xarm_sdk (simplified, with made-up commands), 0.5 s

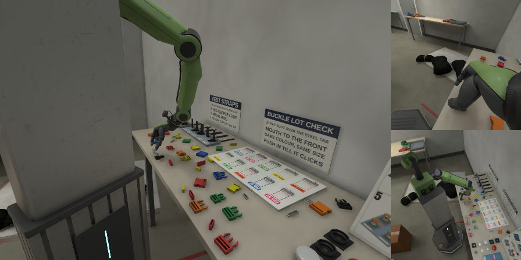R 93 -413 75, 14 43 -89, 94 -34 -1, 24, tips 15 19 124, 15 74 126, 6 44 74, -10 40 66. Base. Camera -553 174 439, 54 -78 -32, -82 -57 1
arm.set_servo_cartesian([93.0, -413.4, 75.3, -179.1, -27.0, 69.5])
arm.set_gripper_position(215)
arm.move_thumb(14.8, 19.4, 124.5)
arm.move_index(15.0, 74.0, 125.5)
arm.move_middle(6.2, 43.5, 73.9)
arm.move_ring(-9.9, 40.0, 66.2)
base.move(0.0, 0.0, 0.0)

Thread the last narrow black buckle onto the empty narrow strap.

arm.set_servo_cartesian([94.7, -411.9, 42.8, -179.1, -20.6, 67.2])
arm.move_thumb(14.6, 19.8, 124.9)
arm.move_index(14.8, 74.2, 125.5)
arm.move_middle(6.2, 43.5, 74.0)
arm.move_ring(-9.9, 40.0, 66.3)
base.move(0.1, 0.0, 0.0)
